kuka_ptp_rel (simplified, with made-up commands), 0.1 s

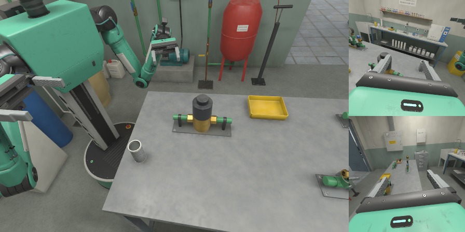R joints 35 30 9 143 -126 82 8, 511 -240 431, 86 50 -7, 50 -86 10, 110. L joints 10 9 19 139 -110 80 -24, 492 210 278, 68 -73 -10, -73 -68 0, 89. Torso joints 656. Base. Camera 937 -292 673, -44 50 -75, 81 58 -9

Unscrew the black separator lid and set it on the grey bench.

L: PTP_REL {A1 1.36, A2 1.42, A3 -1.83, A4 -0.15, A5 -2.71, A6 0.99, A7 0.26}
L: GRIP(72.0)
